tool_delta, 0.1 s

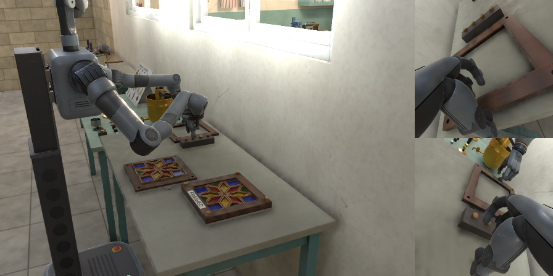R -86 643 1671, -1 100 4, -20 -4 98, 28, tips 17 16 107, 27 77 109, 6 44 75, -13 40 66. L -159 700 2042, 2 100 -2, -56 2 83, 28, tips 17 -16 108, 27 -77 109, 6 -44 75, -13 -40 67. Base. Camera 1547, -1 37 93, 100 2 0

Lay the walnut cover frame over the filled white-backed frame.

R481559502499499498500t500500500i499500501m500500500r500500500 L500500500500500500499t500500500i500500500m500500500r500500500
